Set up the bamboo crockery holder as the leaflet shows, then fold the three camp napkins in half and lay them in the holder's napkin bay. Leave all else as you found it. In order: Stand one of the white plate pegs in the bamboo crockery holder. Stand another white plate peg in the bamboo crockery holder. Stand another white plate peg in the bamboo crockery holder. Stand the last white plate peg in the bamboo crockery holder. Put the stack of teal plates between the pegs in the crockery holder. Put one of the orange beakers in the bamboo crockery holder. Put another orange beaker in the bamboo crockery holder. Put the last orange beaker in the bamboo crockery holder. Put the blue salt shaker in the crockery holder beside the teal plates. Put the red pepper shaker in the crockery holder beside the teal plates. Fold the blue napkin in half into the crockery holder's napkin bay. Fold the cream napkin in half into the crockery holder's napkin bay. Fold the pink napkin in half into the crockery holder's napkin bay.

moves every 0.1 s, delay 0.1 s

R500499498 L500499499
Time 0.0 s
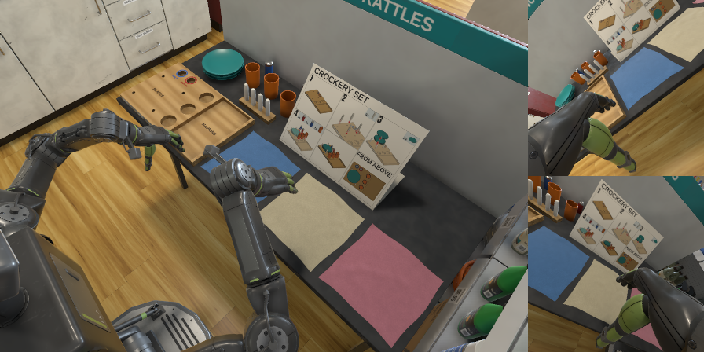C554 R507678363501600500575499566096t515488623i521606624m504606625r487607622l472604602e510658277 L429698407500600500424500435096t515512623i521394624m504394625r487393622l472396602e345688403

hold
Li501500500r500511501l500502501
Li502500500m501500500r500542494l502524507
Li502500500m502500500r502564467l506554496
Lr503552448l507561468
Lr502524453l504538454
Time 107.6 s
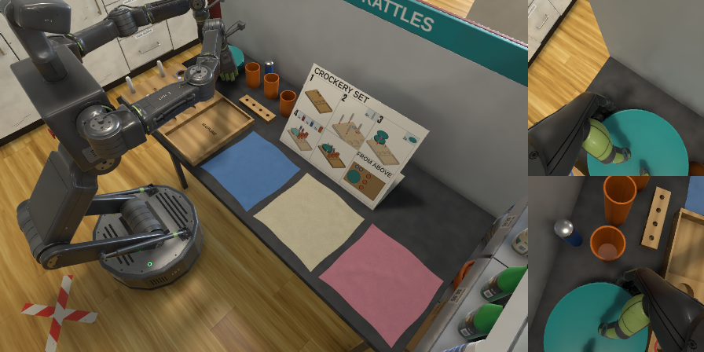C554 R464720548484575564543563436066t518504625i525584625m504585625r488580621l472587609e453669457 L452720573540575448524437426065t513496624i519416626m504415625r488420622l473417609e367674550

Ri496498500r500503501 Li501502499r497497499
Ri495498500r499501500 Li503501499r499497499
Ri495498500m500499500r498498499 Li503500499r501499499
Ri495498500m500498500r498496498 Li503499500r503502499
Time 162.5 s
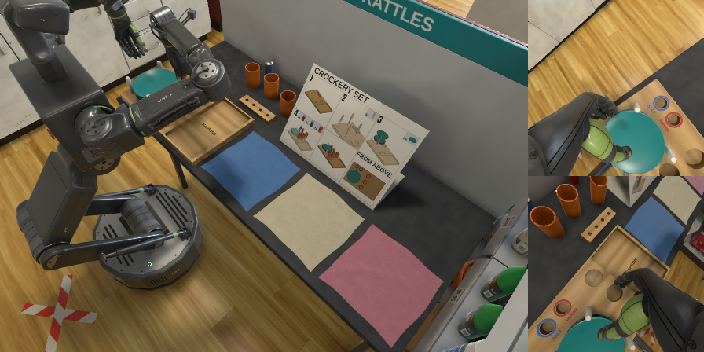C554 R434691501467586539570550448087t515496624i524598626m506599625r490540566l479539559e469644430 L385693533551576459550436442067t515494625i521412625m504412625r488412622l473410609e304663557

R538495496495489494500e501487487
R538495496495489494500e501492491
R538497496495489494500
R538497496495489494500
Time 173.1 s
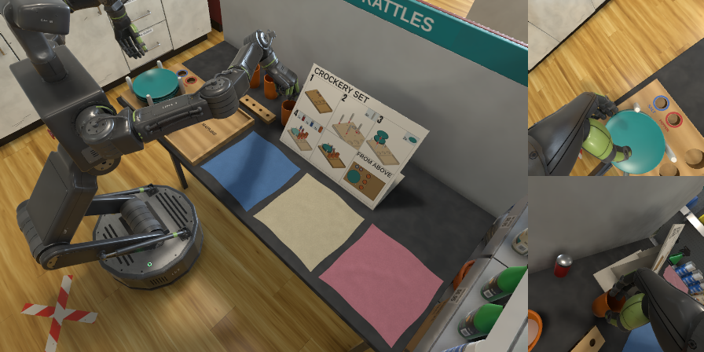C554 R522704488501600500593500463025t515527625i524567625m506567626r490540566l478539559e474652424 L385693533551576459550436442067t515494625i521412625m504412625r488412622l473410609e304663557

R497499493500509500500
R498499495500505500500
R499499497500502500500
hold
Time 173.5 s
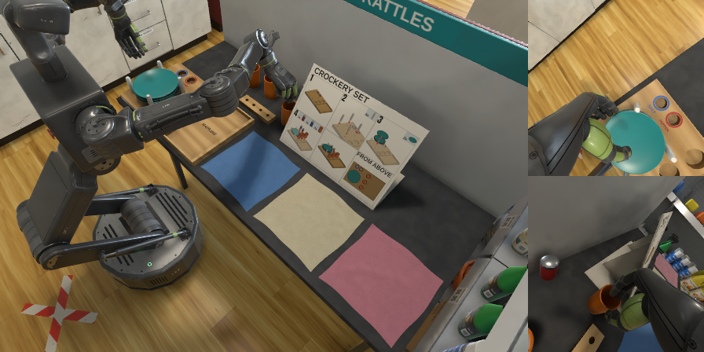C554 R521704486501600500588499453025t515527625i524567625m506567626r490540566l478539559e473652424 L385693534551576459550436442067t515494625i521412625m504412625r488412622l473410609e304663557

hold
R500502499
R500505499500500499500
R499508498499499498500
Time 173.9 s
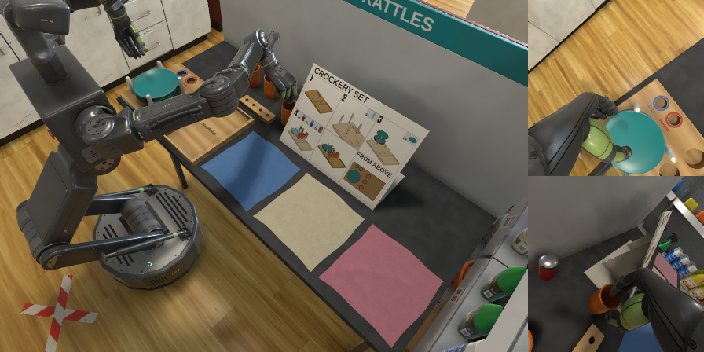C554 R521706486501600500588499452025t515527625i524567625m506567626r490540566l478539559e473653425 L385693534551576459550436442067t515494625i521412625m504412625r488412622l473410609e304663557

R498511498498499498500
R499512498498499497500
R499512499499499497500
R499510498499499498500
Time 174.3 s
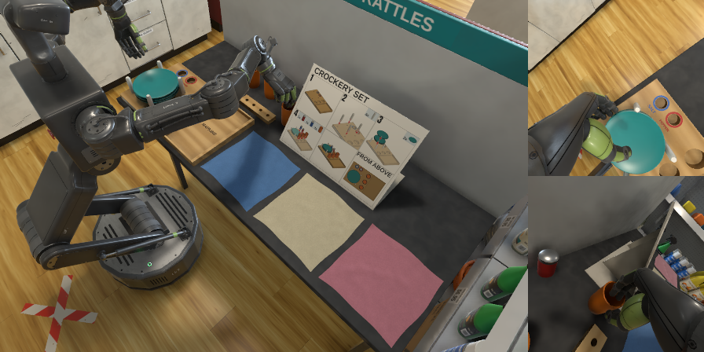C554 R521711485505600497588494454025t515527625i524567625m506567626r490540566l478539559e474655425 L385693534551576459550436442067t515494625i521412625m504412625r488412622l473410609e304663557

R499508498499499498500
R499506498
R499504499
R500502499
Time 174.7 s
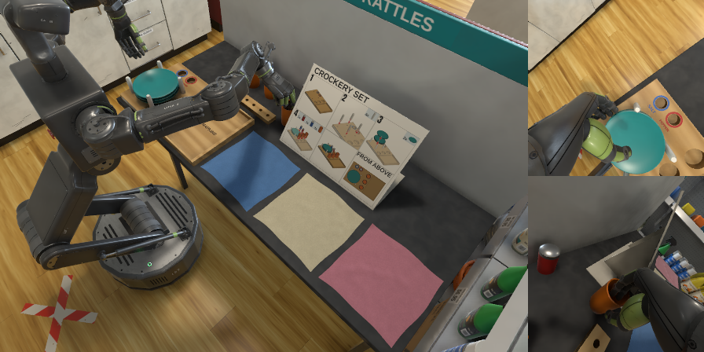C554 R521714485507600496589492454025t515527625i524567625m506567626r490540566l478539559e474656425 L385693534551576459550436442067t515494625i521412625m504412625r488412622l473410609e304663557

hold
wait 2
Rt500506500i500495500m500494500
hold
Rt500506500i500495500m500494500
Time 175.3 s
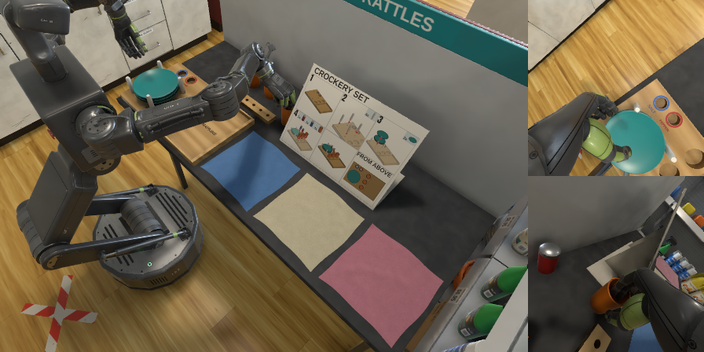C554 R521715485507600496589492454023t515528625i524566626m506566626r490540566l478539559e474657425 L385693534551576459550436442067t515494625i521412625m504412625r488412622l473410609e304663557

Rt500506500i500494500m500494500
Rt500505500i500495500m500494500
Rt500505500i500494500m500494500
Rt500506500i500494500m500494500
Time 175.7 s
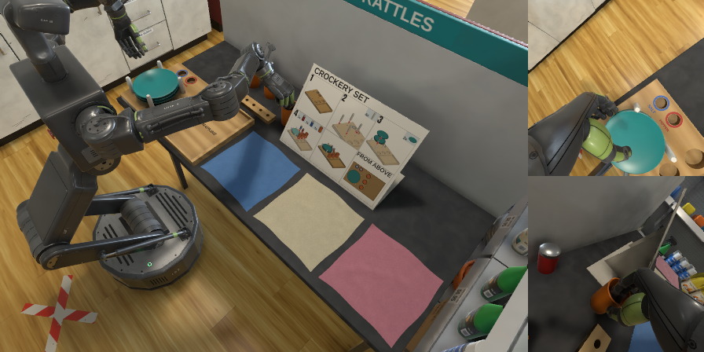C554 R521714485507600496589492454006t515536625i524558626m506557626r490540566l478539559e474657425 L385693534551576459550436442067t515494625i521412625m504412625r488412622l473410609e304663557

Rt500501500i500494500m500494500
Rt500504498i500498499m500497498
Rt501511496i499496498m499496497r500500498l501500499
Rt501519493i498495497m499494496r500500497l501500497
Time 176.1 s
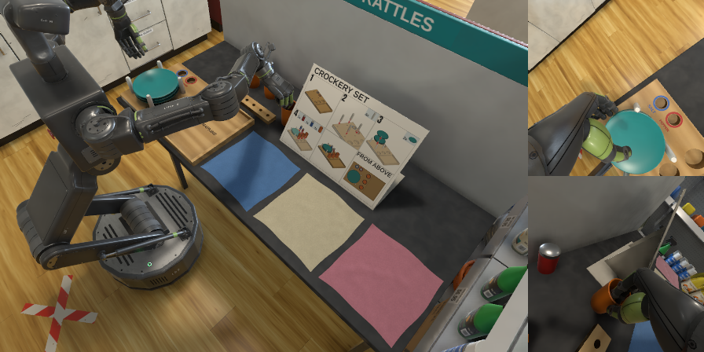C554 R521714485507600496589492454002t515536625i524553626m507553626r490540566l478539559e474657425 L385693534551576459550436442067t515494625i521412625m504412625r488412622l473410609e304663557

Rt501519493i498493497m499493496
Ri498492497m499492496r500500497l501500497
Rr500500497
Rl500501498
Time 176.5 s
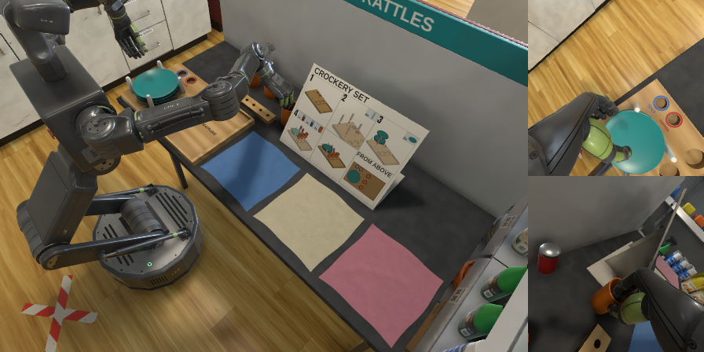C554 R521714485507600496589492454000t515539624i523554625m506554625r490540562l479539556e474657425 L385693534551576459550436442067t515494625i521412625m504412625r488412622l473410609e304663557

Rr500500497l500500498
hold
Rr500501497l500501498
hold
R500499498
Rr499501499l500501499
hold
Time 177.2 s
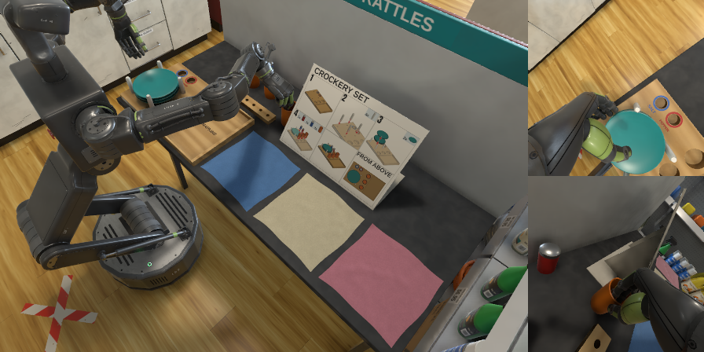C554 R521714485507600496589492454000t515539624i523554625m506554625r490541557l479541552e474657425 L385693534551576459550436442067t515494625i521412625m504412625r488412622l473410609e304663557

hold
R499496499r500501499l500501499
R499492499
R499488499
R498484499
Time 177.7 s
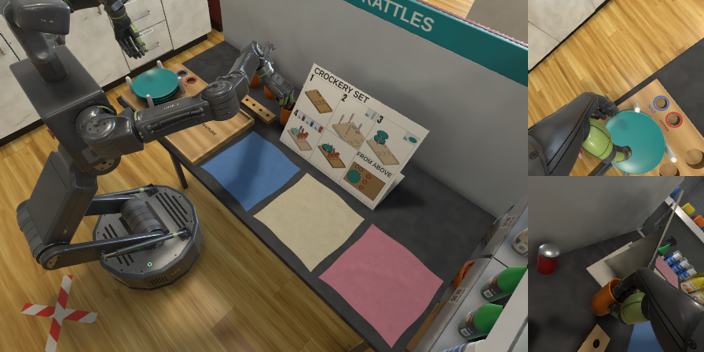C554 R521713485507600496589492454000t515539624i523554625m506554625r490542556l478542551e474655424 L385693534550576459550436442067t515494625i521412625m504412625r488412622l473410609e304663557

R497480500
R496477500
R489477499
R480480498
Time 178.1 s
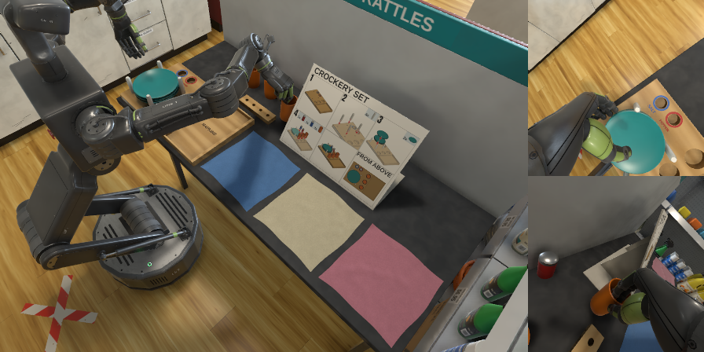C554 R519704485507600496589492454000t515539624i523554625m506554625r490542556l478542551e473651423 L385693534551576459550436442067t515494625i521412625m504412625r488412622l473410609e304663557

R473484498
R471489497499499500500
R470493497499496500500
R469495497500495500500e500491491
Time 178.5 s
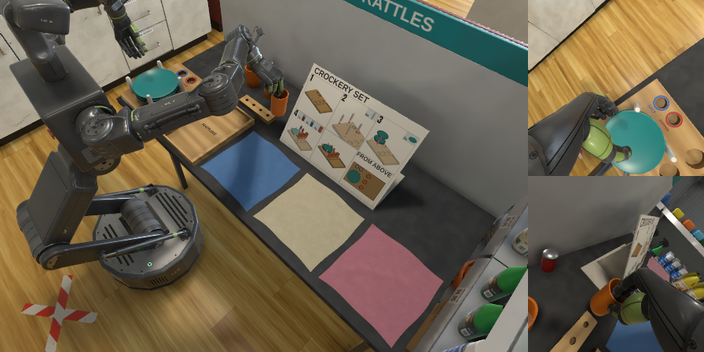C554 R510699484507600496589492455000t515539624i523554625m506554625r490542556l478542551e474648421 L385693533551576459550436442067t515494625i521412625m504412625r488412622l473410609e304663557

R469495497500494500500e497483494
R469496497500495500500e494478497
R468497497500495501500e495483498
R468497497500495501500e495485499
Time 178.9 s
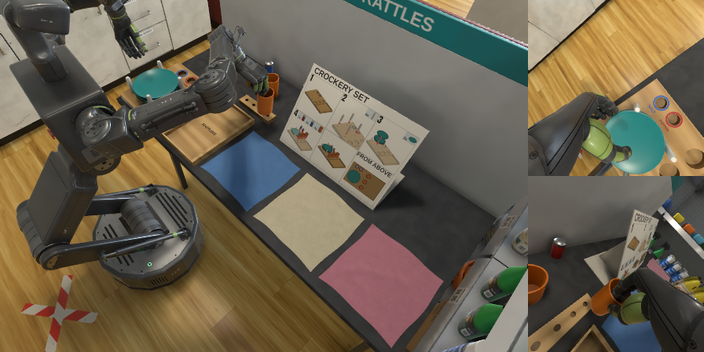C554 R495697483509600497593491463000t515539624i523554625m506554625r490542556l478542551e472640418 L385693533550576459550436442067t515494625i521412625m504412625r488412622l473410609e304663557

R469497497500496500500e494484501
R469498497500496500500e495488501
R469498497500496501500e494489503
R469499497500496501500e491485505
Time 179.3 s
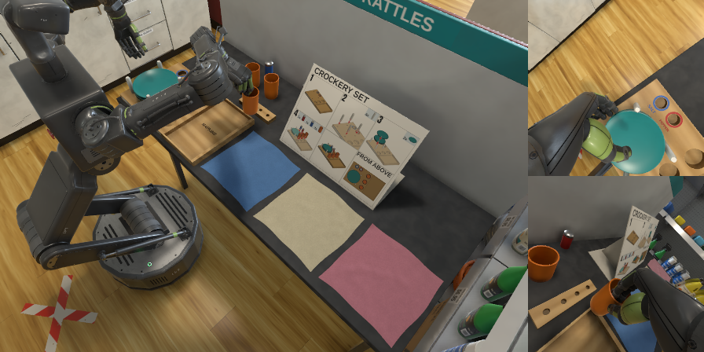C554 R481697482509600498595491469000t515539624i523554625m506554625r490542556l478542551e470634418 L385693534550576459550436442067t515494625i521412625m504412625r488412622l473410609e304663557

R469498497500496500500e491485507
R468498497499496500500
R469498497500496500500e493491508
R469499497500496501500e488485509
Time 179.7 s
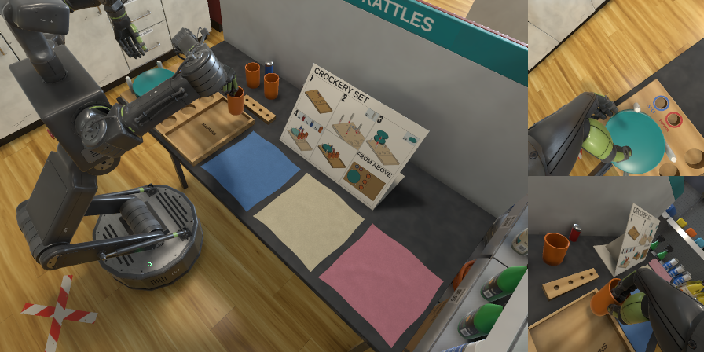C554 R468697481509600498596491475000t515539624i523554625m506554625r490542556l478542551e466629421 L385693534551576459550436442067t515494625i521412625m504412625r488412622l473410609e304663557

R469499497500496501500e487485510
R469499496500496500500
R469499496500496500500
R469499497500496500500e487488513
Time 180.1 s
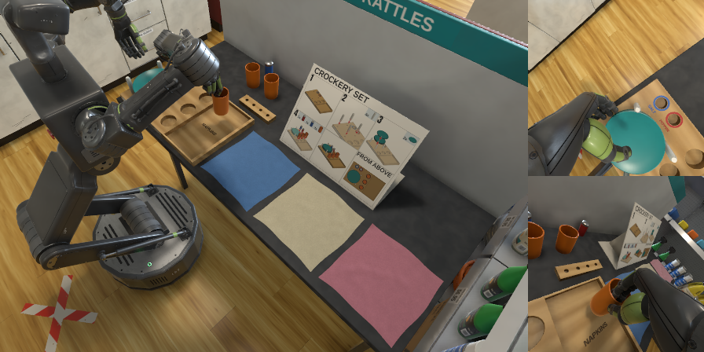C554 R456697480509600498598491480000t515539624i523554625m506554625r490542556l478542551e462624424 L385693534551576459550436442067t515494625i521412625m504412625r488412622l473410609e304663557

R469499497500496500500e481482513
R469499497500495500500e483486513
R469500496500495501500e487493513
R469500496500495501500
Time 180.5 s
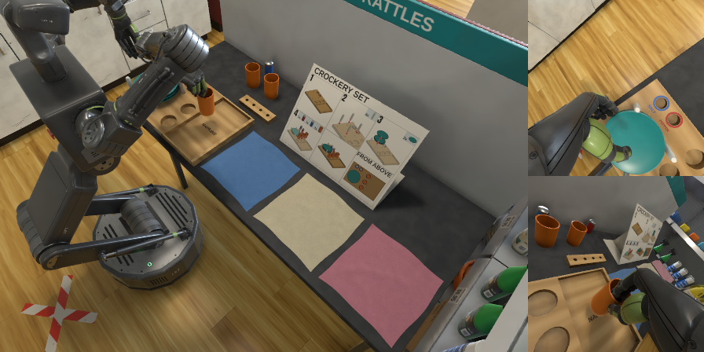C554 R441697479510600499599490488000t515539624i523554625m506554625r490542556l478542551e455618431 L385693534551576459550436442067t515494625i521412625m504412625r488412622l473410609e304663557

R469501497500496500500
R469502497
R469502497500499500500
R469503497500498501500
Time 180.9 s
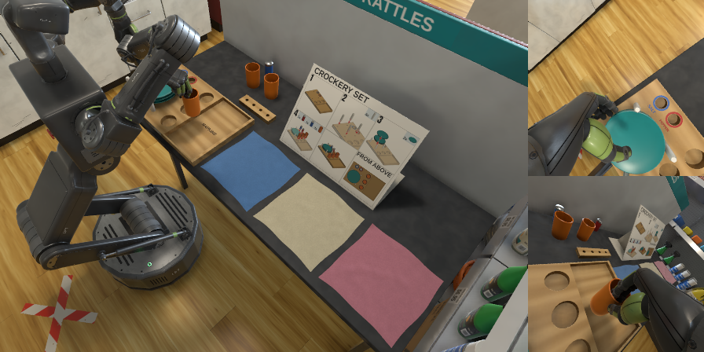C554 R428698478510600500599490492000t515539624i523554625m506554625r490542556l478542551e448617439 L385693534550576459550436442067t515494625i521412625m504412625r488412622l473410609e304663557

R469505497500498501500
R471508496499498500500e490514524
R474508497499497500500t501517494i498491496r500501500e496522525
R477507497e498523523
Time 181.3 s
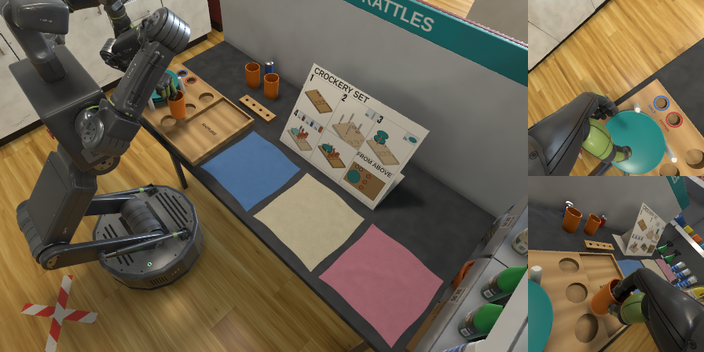C554 R415701476510600499599490495000t515539624i523554625m506554625r490542556l478542551e443622448 L385693534551576459550436442067t515494625i521412625m504412625r488412622l473410609e305663557

R481505498501498500500e497520519
R484504498e494514515
R488503498500499501500
R492502498
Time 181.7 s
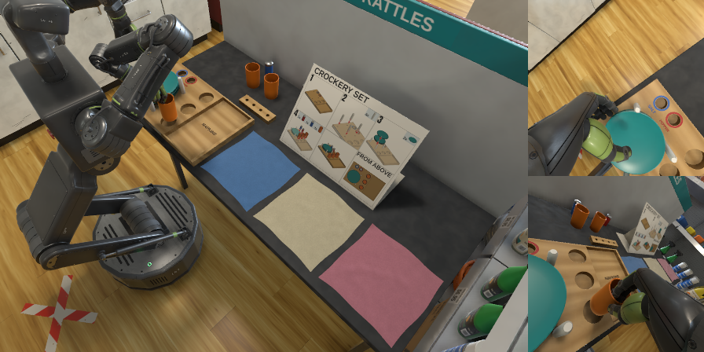C554 R408703476510600500600490498000t515539624i523554625m506554625r490543556l478542551e442627454 L385693534550576459550436442067t515494625i521412625m504412625r488412622l473410609e305663557

R496501498
hold
R500499499
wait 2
R500500499
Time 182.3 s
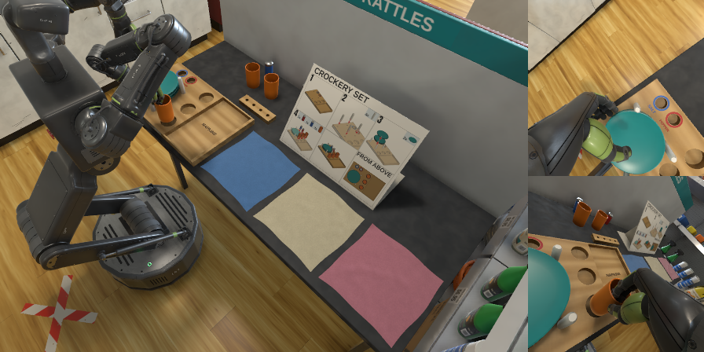C554 R405704476509600500600491498000t515539624i523554625m506554625r490543556l478542551e440628455 L385693534551576459550436442067t515494625i521412625m504412625r488412622l473410609e305663557

R500501499
R500502499
R500503500
R500503500
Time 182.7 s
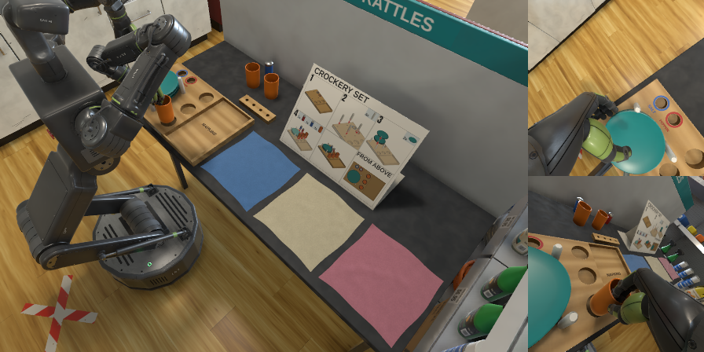C554 R405705476509600499600491498000t515539624i523554625m506554625r490543556l478542551e440629456 L385693534551576459550436442067t515494625i521412625m504412625r488412622l473410609e305663557

R500503499
R500504499
R500504499e501511505
R500504499e504514505
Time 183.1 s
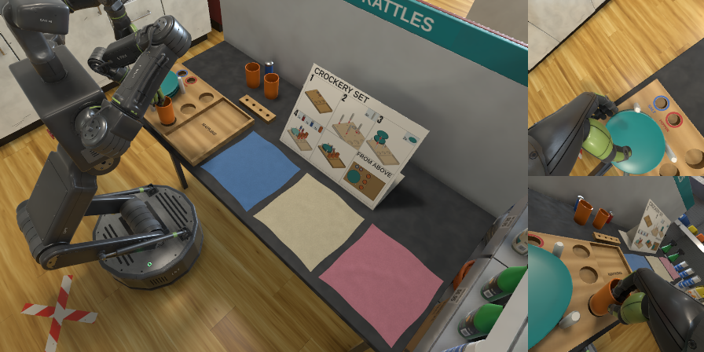C554 R405707476509600499600491498000t515539624i523554625m506554625r490543556l478542551e441631457 L385693534551576459550436442067t515494625i521412625m504412625r488412622l473410609e305663557

R501503499e504513504
R501503499e501508503
R500503498
R499504498
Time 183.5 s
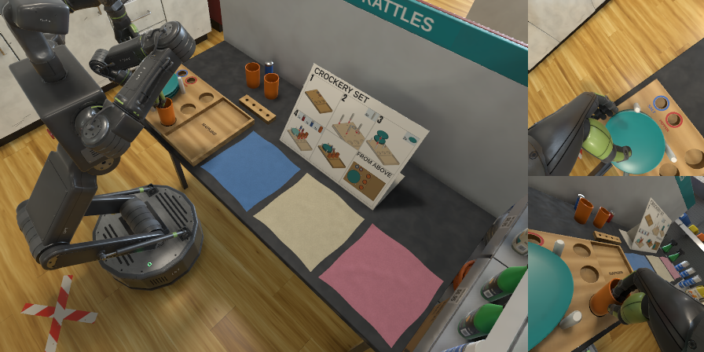C554 R406709476509600499600491498000t515539624i523554625m506554625r490543556l478542551e442634458 L385693534551576459550436442067t515494625i521412625m504412625r488412622l473410609e305663557

R500504499
R500504499500500499500e500507504
R500504498e502511504
R500503498e502513504
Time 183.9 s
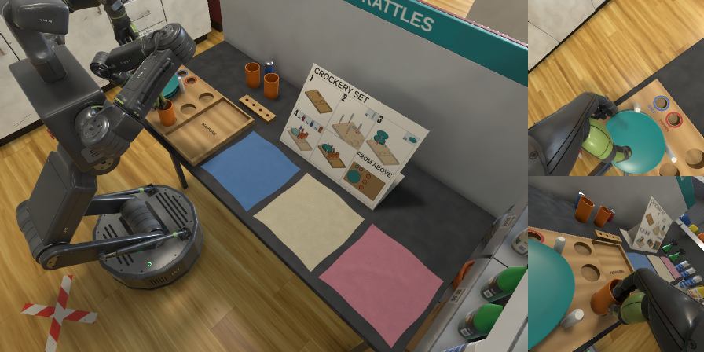C554 R406711476509600499600491498000t515539624i523554625m506554625r490543556l478542551e442638460 L385693534551576459550436442067t515494625i521412625m504412625r488412622l473410609e305663557

R500503499e504512503
R500503499
R500504499
R500502499
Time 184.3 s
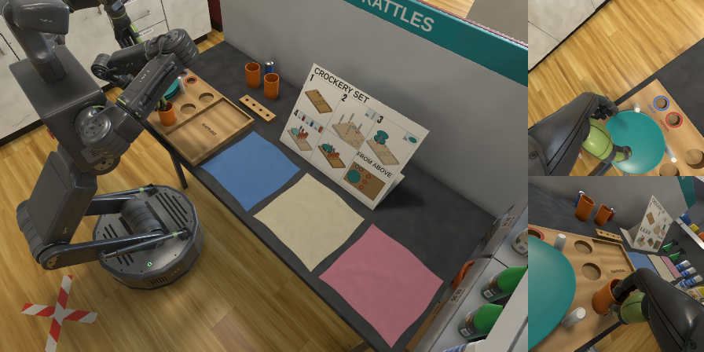C554 R406713476509600499600491498000t515539624i523554625m506554625r490543556l478542551e443641461 L385693534551576459550436442067t515494625i521412625m504412625r488412622l473410609e305663557

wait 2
Rt501509497i499496498m500496498
Rt500499500i500499500m500499500
Rt500498500i500502500m500502500
Rt500496500i500504500m500504500
Rt500491500i501511501m500511500r500499502l500499501
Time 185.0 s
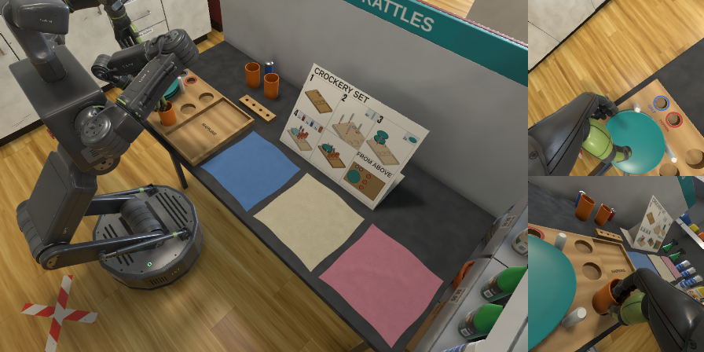C554 R406713476509600499600491498005t515536625i523556625m506556626r490543556l478542551e443641461 L385693534551576459550436442067t515494625i521412625m504412625r488412622l473410609e305663557

Rt500491500i500510500m500510500r500498504l501498505
Rt500494500i500506500m500507500r500499503l500498503
Rt500499500m500502500r500499506l501498506
hold
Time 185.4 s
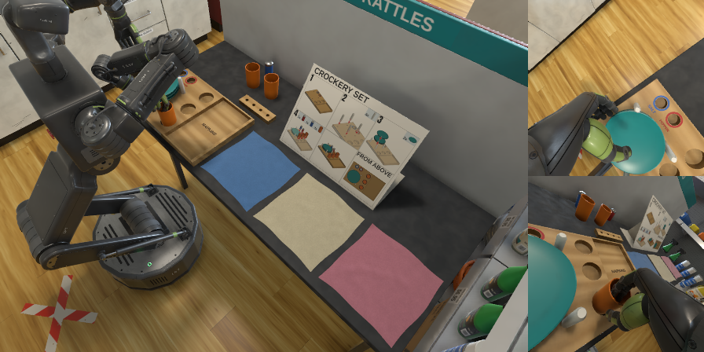C554 R406713476509600499600491498022t515528625i523565625m506565626r490541560l478540555e443641461 L385693534551576459550436442067t515494625i521412625m504412625r488412622l473410609e305663557

Rm501499500r500499505
Rr500500502l500500502
Rr500500502
Rl500500501
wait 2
R500496498t500498500i500502500m500502500
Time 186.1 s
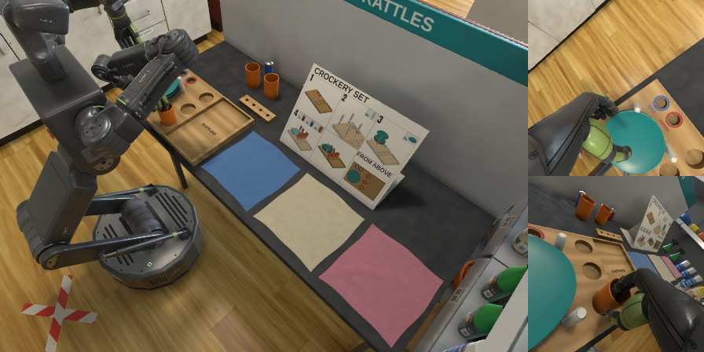C554 R406713476509600499600491498021t515529625i523565625m507564626r490541566l479539559e443641461 L385693534551576459550436442067t515494625i521412625m504412625r488412622l473410609e305663557

R501491498
R501486499
R501482499
R501477499e499480491
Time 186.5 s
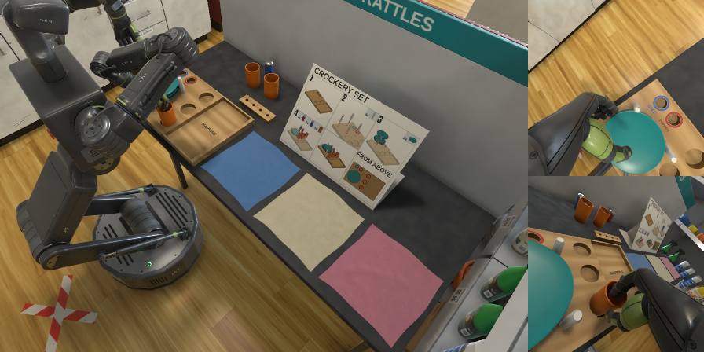C554 R406708476510600500600490498025t514527625i523567625m507566626r490541566l479539559e444638459 L385693534551576459550436442067t515494625i521412625m504412625r488412622l473410609e305663557

R503474499e497470486
R511475503e498465480
R520478507e506471476
R528485511500499501500e509476474
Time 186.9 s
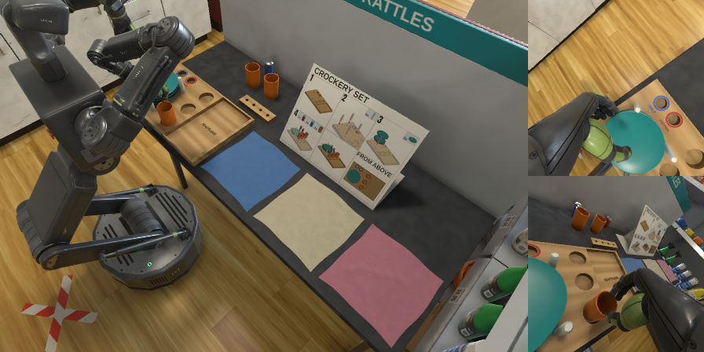C554 R410698478510600499600490498025t514527625i523567625m507566626r490541566l479539559e444625451 L385693534551576459550436442067t515494625i521412625m504412625r488412622l473410609e305663557

R533491513500498501500e507478474
R534494513501497500500e506482476
R533496513501497499500e510493481
R533497513501497500500e514502484
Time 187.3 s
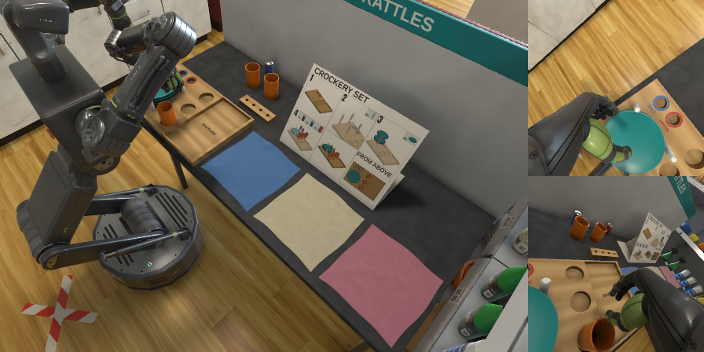C554 R424695484509600500600491502025t514527625i523567625m507566626r490541566l479539559e448619440 L385693533551576459550436442067t515494625i521412625m504412625r488412622l473410609e305663557

R534498513500497500500
R534499512
R534500512501498499500
R533499513501498500500
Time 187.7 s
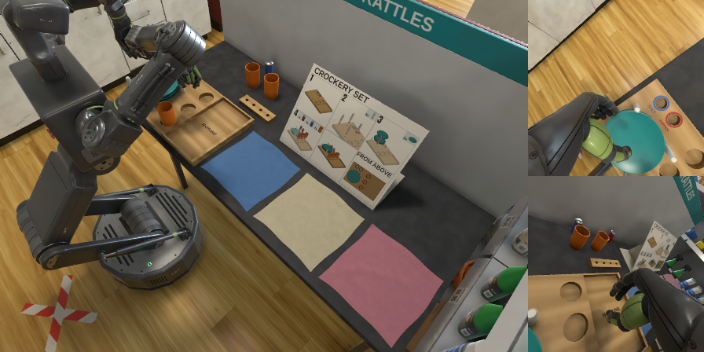C554 R439695491509600500599491506025t514527625i523567625m507566626r490541566l479539559e455622435 L385693534551576459550436442067t515494625i521412625m504412625r488412622l473410609e305663557

R533499513501498500500
R533500513501497500500
R534500512
R534499513500498499500
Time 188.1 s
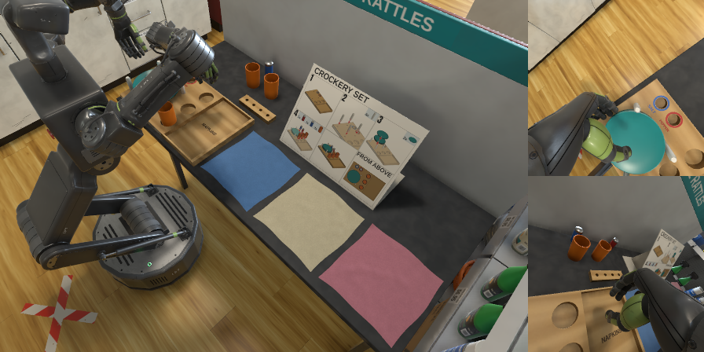C554 R453695497508600501599492509025t514527625i523567625m507566626r490541566l479539559e460625431 L385693534551576459550436442067t515494625i521412625m504412625r488412622l473410609e304663557

R533500513500498499500
R533500513501498500500
R533500512501498500500
R533499512501498500500
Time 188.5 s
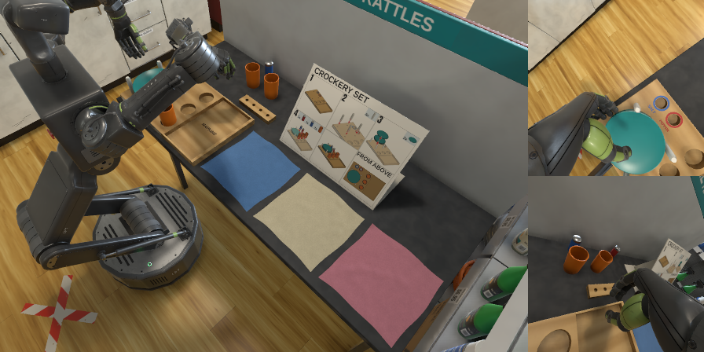C554 R468696504508600500599492512025t514527625i523567625m507566626r490541566l479539559e463629430 L385693534551576459550436442067t515494625i521412625m504412625r488412622l473410609e304663557

R533499513501498499500
R534500513501497499500
R534501513501497500500
R533502512501497500500
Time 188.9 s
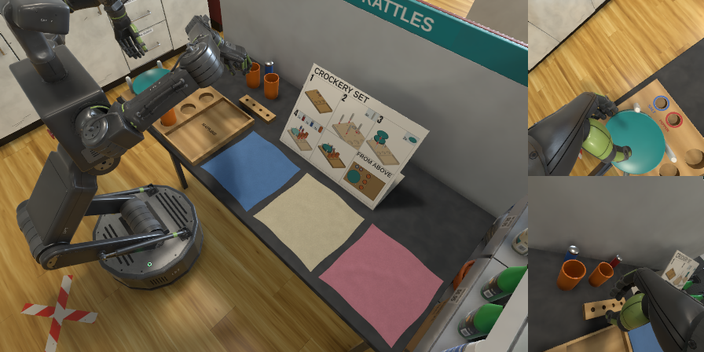C554 R482696510508600501598492516025t514527625i523567625m507566626r490541566l479539559e465633431 L385693534551576459550436442067t515494625i521412625m504412625r488412622l473410609e304663557

R533503512501497499500
R533504513500497499500
R532506513
R528512512501499500500
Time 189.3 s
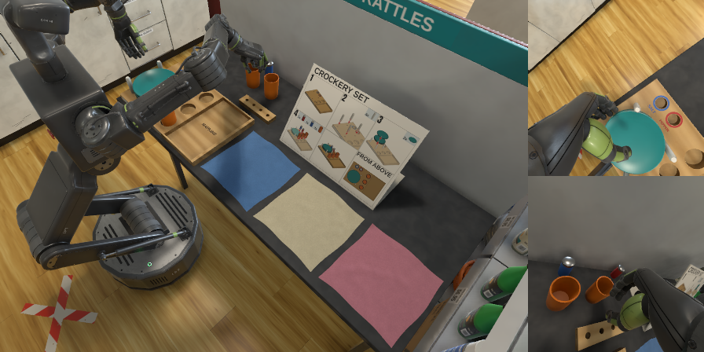C554 R495698516508600501598492519025t514527625i523567625m507566626r490541566l479539559e465637433 L385693534551576460550436442067t515494625i521412625m504412625r488412622l473410609e304663557

R523518509
R514522505
R505524502
R501522500
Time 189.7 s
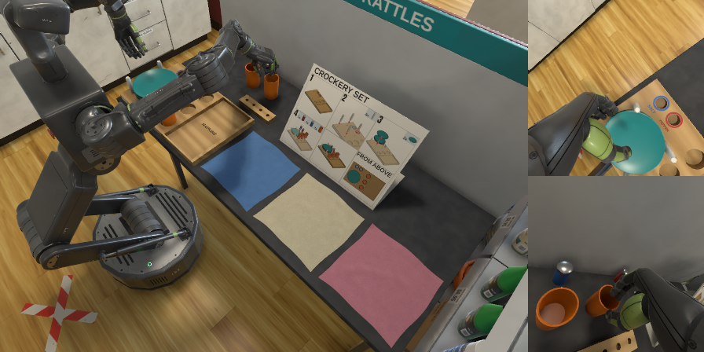C554 R503707520508600502598492520025t514527625i523567625m507566626r490541566l479539559e466646438 L385693534551576459550436442067t515494625i521412625m504412625r488412622l473410609e304663557

R500519499
R500513499
R499509499
R500504499
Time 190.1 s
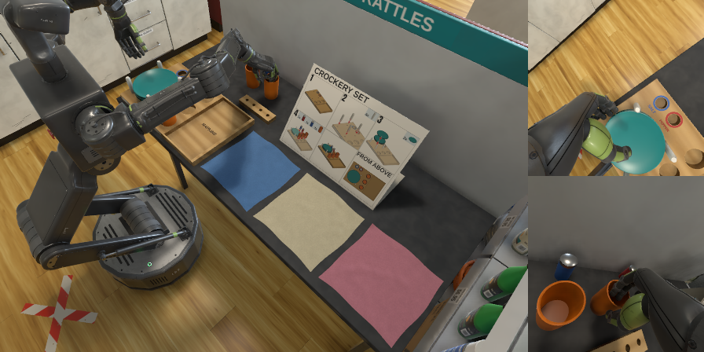C554 R503714520508600502598492520025t514527625i523567625m507566626r490541566l479539559e466649439 L385693534551576459550436442067t515494625i521412625m504412625r488412622l473410609e304663557

hold
hold
hold
R498499497t501507500i500495500m500494500
R498499496
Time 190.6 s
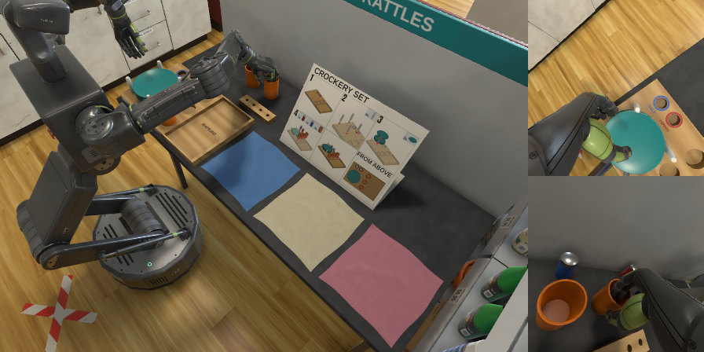C554 R503715520508600502598492520023t515528625i523566625m507565626r490541566l479539559e466650439 L385693534551576459550436442067t515494625i521412625m504412625r488412622l473410609e304663557

Ri500495500m500494500
Rt500506500i500495500m500494500
Rt500505500i500495500m500494500
Rt500505500i500495500m500494500
